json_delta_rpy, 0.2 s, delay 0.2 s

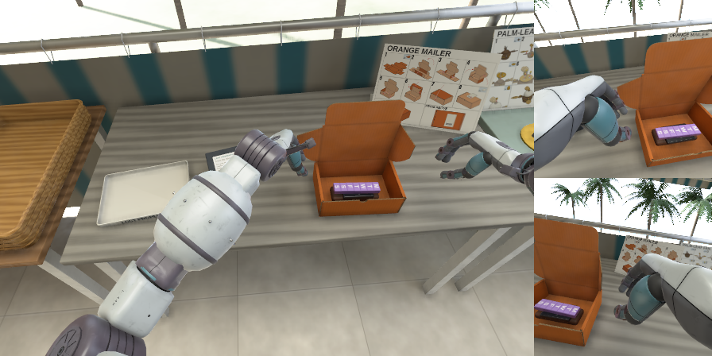R 668 -213 961, 30 39 -87, 95 -18 25, 31, tips 22 32 153, 30 84 154, 6 83 154. L 716 173 957, 5 -46 -89, -100 -10 -1, 30, tips 21 -34 153, 30 -83 154, 6 -84 154. Base. Camera 167 278 1590, 63 -1 -78, -7 -100 -4

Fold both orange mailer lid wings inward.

{"right": {"position": {"x": 5.8, "y": 7.4, "z": 4.4}, "rotation": {"roll": 4.8, "pitch": -0.1, "yaw": -6.5}}, "left": {"position": {"x": 30.0, "y": 4.7, "z": 10.0}, "rotation": {"roll": -7.0, "pitch": -1.1, "yaw": 2.9}, "grip": 0.26}}
